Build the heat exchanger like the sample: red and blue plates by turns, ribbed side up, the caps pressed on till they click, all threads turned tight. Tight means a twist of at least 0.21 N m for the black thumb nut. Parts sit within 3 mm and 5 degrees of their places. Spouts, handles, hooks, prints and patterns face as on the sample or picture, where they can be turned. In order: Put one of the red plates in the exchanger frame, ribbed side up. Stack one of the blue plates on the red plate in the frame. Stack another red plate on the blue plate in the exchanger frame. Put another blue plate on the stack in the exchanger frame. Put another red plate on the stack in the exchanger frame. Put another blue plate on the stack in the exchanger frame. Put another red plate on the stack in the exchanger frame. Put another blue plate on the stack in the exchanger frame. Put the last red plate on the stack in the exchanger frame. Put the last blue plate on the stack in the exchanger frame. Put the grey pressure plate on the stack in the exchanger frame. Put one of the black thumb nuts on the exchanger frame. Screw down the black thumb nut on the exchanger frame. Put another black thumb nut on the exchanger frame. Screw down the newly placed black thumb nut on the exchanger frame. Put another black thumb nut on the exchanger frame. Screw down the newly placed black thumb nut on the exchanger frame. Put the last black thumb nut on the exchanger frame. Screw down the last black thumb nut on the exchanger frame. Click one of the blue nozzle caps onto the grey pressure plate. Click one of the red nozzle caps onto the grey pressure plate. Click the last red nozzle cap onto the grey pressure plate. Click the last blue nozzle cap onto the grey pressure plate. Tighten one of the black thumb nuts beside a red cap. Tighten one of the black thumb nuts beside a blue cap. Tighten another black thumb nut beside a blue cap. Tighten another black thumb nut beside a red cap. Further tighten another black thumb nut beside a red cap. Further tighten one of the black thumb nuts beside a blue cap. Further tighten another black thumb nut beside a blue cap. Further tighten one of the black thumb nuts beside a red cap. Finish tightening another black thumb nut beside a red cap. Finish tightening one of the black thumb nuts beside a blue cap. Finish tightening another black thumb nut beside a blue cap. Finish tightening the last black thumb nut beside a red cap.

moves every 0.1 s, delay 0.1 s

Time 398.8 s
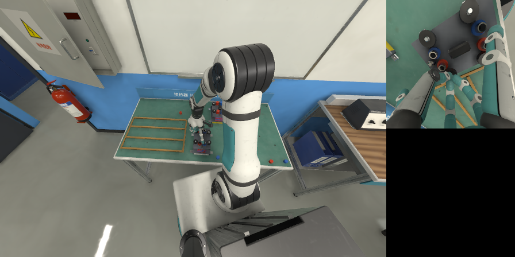C555 R506678374500600501400500503000t500494644i602467639m507505644r494506644l399467638e525537312

R501506499500553500500t500499500r501501500l507502504
R501506499500553501500i501500499l504501502
R501506499500553501500t500499501i502500498m498502501r501501501l501500500
R501506499499554500500t500501500m497501500r502500500l498499499
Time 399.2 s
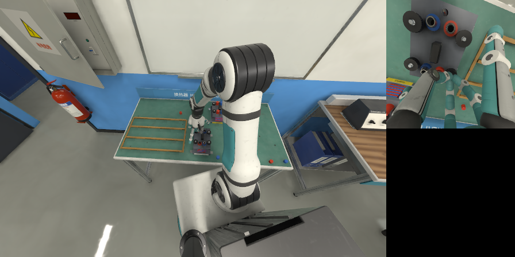C555 R506678374500600501431499572000t500493644i601467639m507505644r494506644l405469642e525537312

R501506499499553500500t500503499i502499499m496499499r503499499l501500501
R501506499500553500500t500502499i501499499m496500499r502499499l503501502
R501506499500553500500r502500500l505502503
R501506499500553500500t500501500m497501500
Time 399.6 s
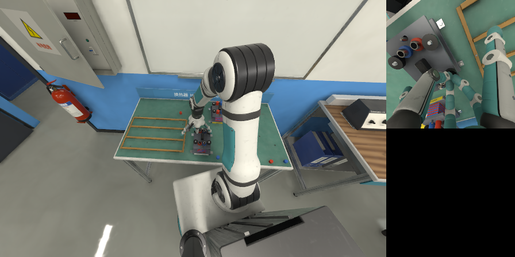C555 R506678374500600501502499600000t500494644i601467639m507505644r494506644l406469643e525537312

R501506499500553500500i498501501l502501501
R501506499500553501500
R501506500500553501500i497501502r501501500l499500499
R501506500499553500500t500499500i497501501l498499499
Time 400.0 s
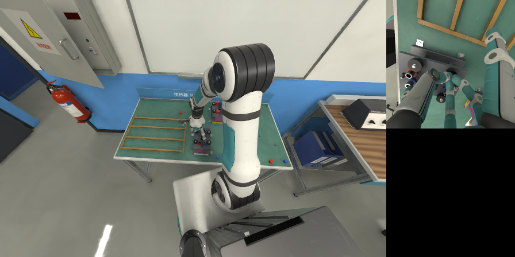C555 R506678374500600501578500563000t500494644i598468640m507505644r494506644l409470644e525537312

R501506500499553500500i498501501m498502501l496499498
R501506499500553500500t500499501r501501501l496499498
R501506499500554500500t500501500i499500500m497501500r502500500l498500499
R501506498500553500500t500503499i497501502m496499499r503499499l502501501
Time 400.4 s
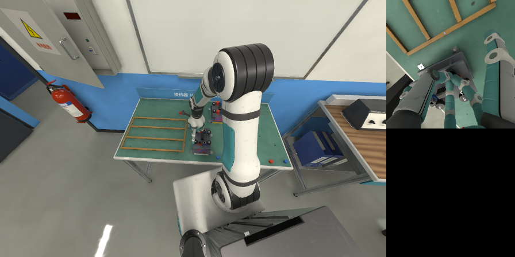C555 R505678374500600500600500500000t500493644i596469641m507505644r494506644l405469642e525537312

R501506498500553500500t500502499i495501502m496500499l504501502
R501506498500553500500i495502503l505501502
R501506499500553501500t500501500m497501500r502500500
R501506499500538501500
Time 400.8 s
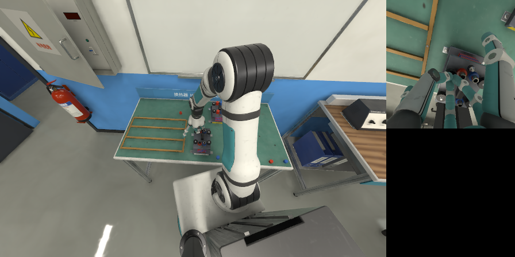C555 R506678374500600501571500430000t500494644i592470644m507505644r494506644l409470644e525537312

R501506499499517500500
Rl499500500
Rt500499500i501499499r501500500l498500499
R501506498i502499499m497501500l497499499
